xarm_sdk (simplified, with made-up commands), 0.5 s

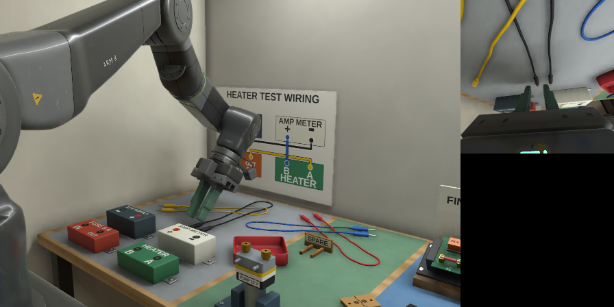R 607 236 32, -60 8 -80, -13 -99 0, 25. Base. Camera -28 -394 347, 75 63 -20, 64 -77 0
arm.set_servo_cartesian([607.3, 236.0, 32.3, 180.0, 37.1, -7.5])
arm.set_gripper_position(191)
base.move(0.0, 0.0, 0.0)

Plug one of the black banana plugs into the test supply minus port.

arm.set_servo_cartesian([609.0, 236.8, 12.5, 180.0, 35.0, -4.7])
